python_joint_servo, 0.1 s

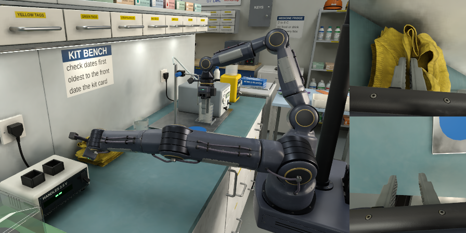R joints -10 26 -7 87 -7 72 4, 484 -194 165, -6 17 -98, 3 -98 -17, 34. L joints 18 76 32 29 1 37 -11, 839 213 62, 71 -49 -51, 2 -71 70, 6. Torso joints 528. Base. Camera 53 953 567, 44 -84 -33, -89 -46 1
right.servo_j([-0.172, 0.454, -0.129, 1.511, -0.124, 1.251, 0.069])
right.gripper.move(0.034)
left.servo_j([0.320, 1.335, 0.567, 0.498, 0.010, 0.644, -0.188])
left.gripper.move(0.006)
torso.move(0.528)
base.move(0.000, 0.000, 0.000)

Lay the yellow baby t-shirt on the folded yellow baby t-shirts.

left.servo_j([0.317, 1.334, 0.560, 0.495, 0.005, 0.646, -0.184])
left.gripper.move(0.007)
